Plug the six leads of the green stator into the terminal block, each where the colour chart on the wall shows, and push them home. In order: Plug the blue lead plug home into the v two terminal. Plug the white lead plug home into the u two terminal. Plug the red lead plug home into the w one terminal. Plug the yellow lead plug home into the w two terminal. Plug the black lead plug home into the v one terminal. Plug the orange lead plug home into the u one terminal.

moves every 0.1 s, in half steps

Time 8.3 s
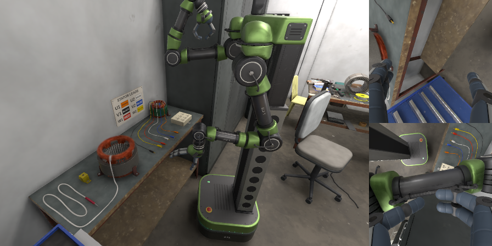C532 R528535543500600500401500510017t500482629i512517630m488517630e483562546 L497683439436577507576564492126t500575645i512426647m488426647e605633427

R502456501e501458502 L502456499e500450500
R502462501e502464501 L502462499e500452500
R502470499e502472501 L502470501e500462500
R502478499 L502478501e500474500
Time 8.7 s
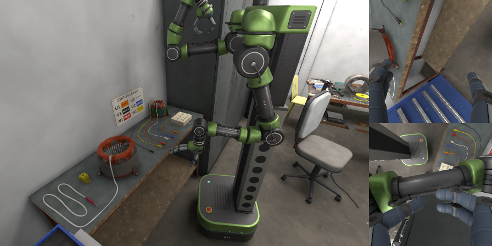C532 R528529543500600500401500510017t500482629i512517630m488517630e483555546 L497677439436577507576564492126t500575645i512426647m488426647e605625427

L502486499
hold
hold
hold
hold
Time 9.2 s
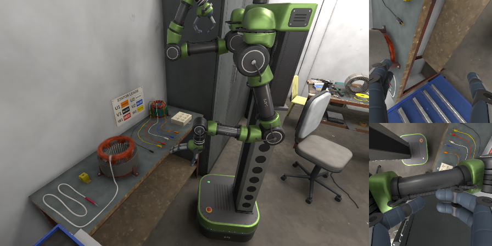C532 R528528543500600500401500510017t500482629i512517630m488517630e483554546 L497676439436577507576564492126t500575645i512426647m488426647e605623427

B498506496
B495516490
R505496495 B491528484
B488539478
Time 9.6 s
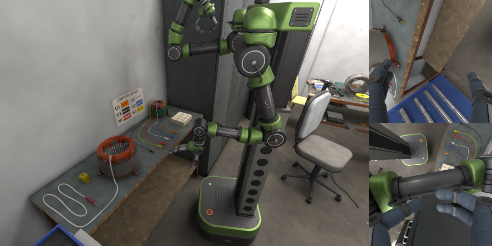C532 R531529538501600500401501514017t500482629i512517630m488517630e486554542 L497675435437577508576564489126t500575645i512426647m488426647e605623421

L503500491 B486548472
B484555468
B483559465
B483561464
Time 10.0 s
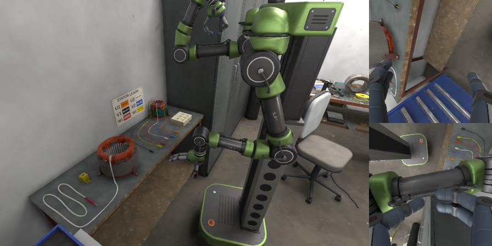C532 R541528516500600500403500524017t500482629i512517630m488517630e495553527 L496675418438577515574564482126t500575645i512426647m488426647e602623396

B483561463
B483559465
B484555467
B486549471
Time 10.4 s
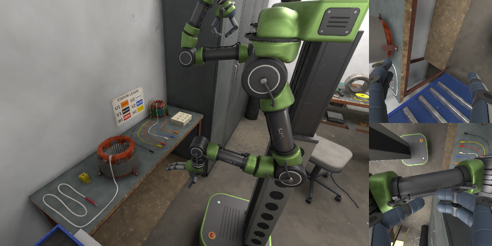C532 R548528498501600500405500533017t500482629i512517630m488517630e505554511 L494676404439577521572564475126t500575645i512426647m488426647e597623368

R504500503 B488541476
B490531482
B493520488
B497508494
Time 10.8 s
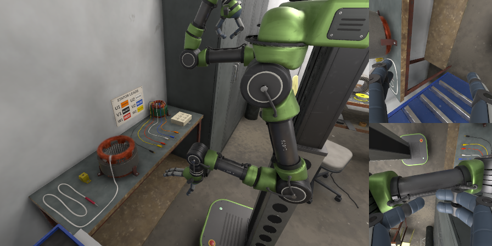C532 R551528484501600501408500538017t500482629i512517630m488517630e509554502 L492676394441577525571564471126t500575645i512426647m488426647e592623353

hold
hold
hold
hold
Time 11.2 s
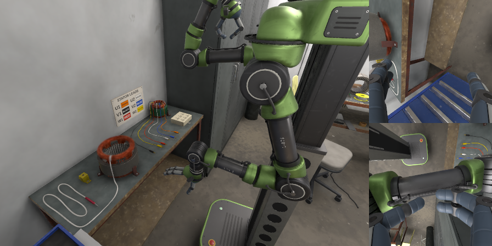C532 R552528487501600500408501538017t500482629i512517630m488517630e509554501 L492675396441577524571564470126t500575645i512426647m488426647e592623353

hold
hold
hold
hold
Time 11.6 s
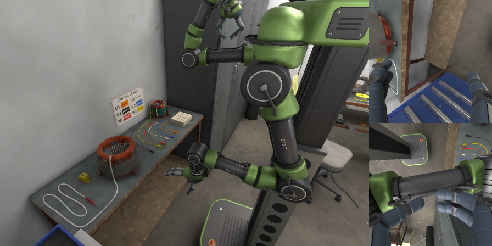C532 R552528485500600500408500538017t500482629i512517630m488517630e509553501 L492676395441577525571564471126t500575645i512426647m488426647e592623353

hold
R510506508502492496500
R517512516506484494500
R520522525510474489500
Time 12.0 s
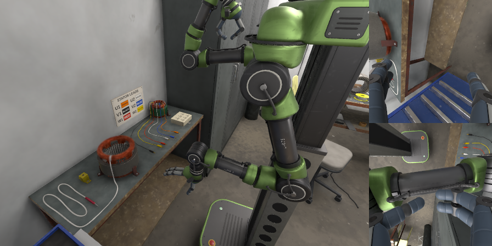C532 R553530487503600502406502533017t500482629i512517630m488517630e509555501 L492675395441577525571564470126t500575645i512426647m488426647e592623353

R519528535515468486500
R517536543520464483500
R512540546522464482500
R503542547522464482500
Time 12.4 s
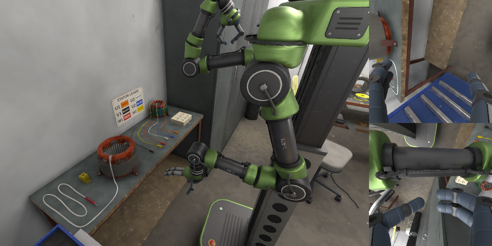C532 R556536495511598515401509513017t500482629i512517630m488517630e510564496 L492675395441577525571564470126t500575645i512426647m488426647e592623353

R496542547524464482500
R491542546525462484500
R485542544525462484500
R479544541525462484500
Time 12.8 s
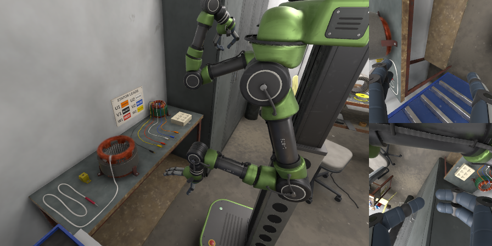C532 R553544504516593532402519492017t500482629i512517630m488517630e513578489 L492675395441577525571564470126t500575645i512426647m488426647e592623353

R475544539525462484500
R471546537524462485500
R467548534524462485500
R464550529524462485500
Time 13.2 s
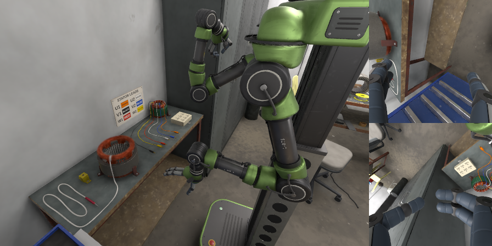C532 R547552511515586549409531473017t500482629i512517630m488517630e521593480 L492675395441577525571564470126t500575645i512426647m488426647e592623353

R462552526524460485500
R462552521522460486500
R460554520522460486500
R461558517522460486500
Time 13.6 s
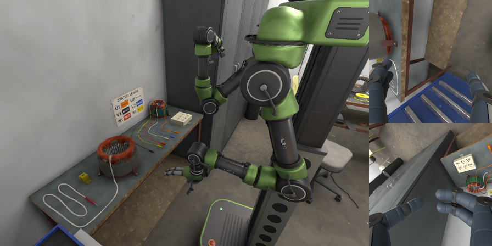C532 R540561515509577563421544458017t500482629i512517630m488517630e534609473 L492675395441577525571564470126t500575645i512426647m488426647e592623353

R460560515521460485500
R462562514521460485500
R462564512519460486500
R466568509518460484500
